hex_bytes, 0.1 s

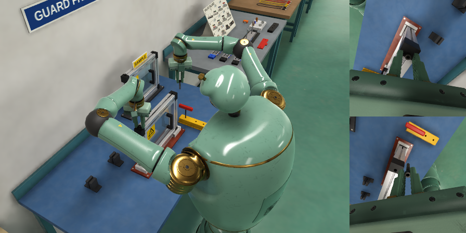R 20 842 1251, -1 100 -1, 99 1 14, 12. L -166 894 969, 2 100 -1, -97 2 23, 22. Base. Camera 1201, 0 66 75, 100 1 0

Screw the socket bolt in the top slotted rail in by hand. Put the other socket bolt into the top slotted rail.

7D376E7FB7FA8046B6FFF8018008008037F1528CD0800800800
